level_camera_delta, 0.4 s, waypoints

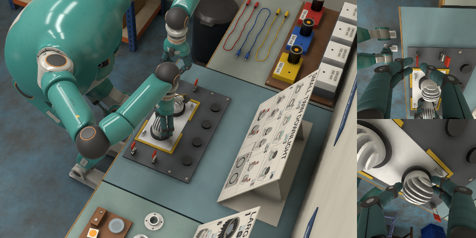R -36 1306 933, -9 99 -8, 30 -5 -95, 58, tips 0 -37 145, 12 37 147, -12 38 147. L 12 1269 1149, 0 100 0, 90 0 -45, 14, tips 0 16 146, 12 -15 147, -12 -15 146. Base. Camera 1347, 1 81 59, 100 -2 0

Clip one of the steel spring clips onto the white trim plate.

R498500499506438498506t500496500i500503500m500502500 L500500500500500500499t500500500i500501499m500501499 B500500500
